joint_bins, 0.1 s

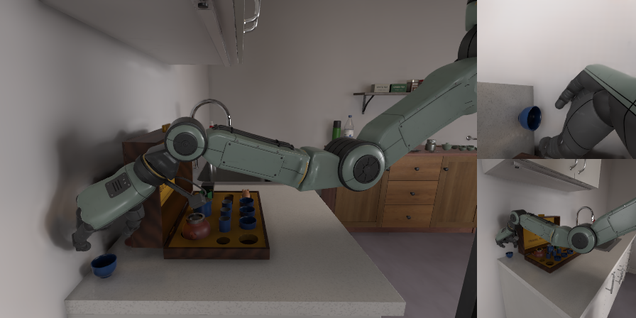R joints -13 49 58 -6 -58 -43, 903 146 88, 40 -42 -82, 72 69 0, 37, tips 19 18 149, 19 94 150, 8 52 89, -13 48 79. Torso joints 656. Base. Camera 628 582 354, 3 -97 -23, -100 -3 0

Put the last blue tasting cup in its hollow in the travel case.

128 129 121 128 134 127 81 128 128 128 128 128 128 128 128 128 128 128 128 128 128 128 128
